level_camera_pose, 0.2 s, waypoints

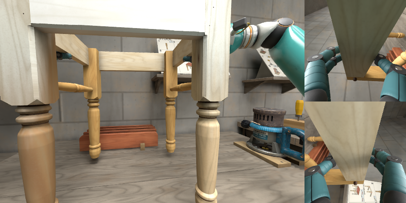R 115 -158 379, -97 2 22, -2 -100 1, 63, tips 0 -46 145, 12 33 146, -12 34 146. L -253 -155 336, 86 0 50, 2 100 -2, 64, tips 0 47 145, 12 -34 146, -12 -34 146. Base. Head -9 4. Camera 999, 0 8 100, 100 0 0
R529460345403502522498400501063t500500500i500500500m500500500 L437461334586500550502600498064t500500500i500500500m500500500 B500500500 E500500

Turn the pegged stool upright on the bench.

R529459344402501522499400501048t500537492i500481495m500479496 L437460333587499550502600500049t500462491i500522494m500521495 B499495500
